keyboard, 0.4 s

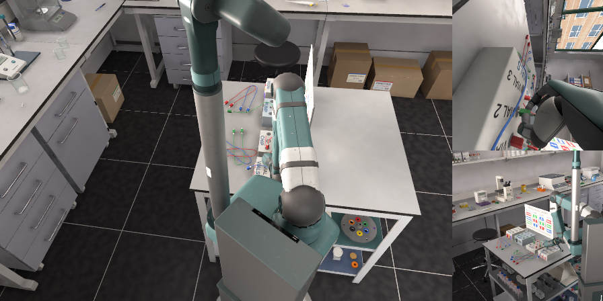R 173 1097 865, 50 67 55, -69 -7 72, 1, tips 17 35 106, 18 57 109, 6 45 63. Base. Camera 1173, -4 76 65, 100 5 0

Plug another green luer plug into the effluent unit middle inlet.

> d1 f5 s1 x1
